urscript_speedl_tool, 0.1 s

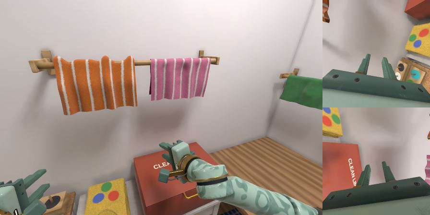R 12 336 393, -51 28 82, -22 -96 19, 34. L -329 331 265, -15 26 95, 10 96 -25, 34. Base. Head -20 23. Camera 681, 0 39 92, 100 0 0

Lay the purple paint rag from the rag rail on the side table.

speedl(in_tool([-0.009, 0.014, 0.016, -0.01, 0.00, 0.35]), a=5) # right
rq_move(177) # right
speedl(in_tool([-0.002, -0.014, 0.007, 0.00, 0.00, 0.00]), a=5) # left
rq_move(175) # left
set_base([0.000, 0.000, 0.00])
set_head([0.00, 0.00])
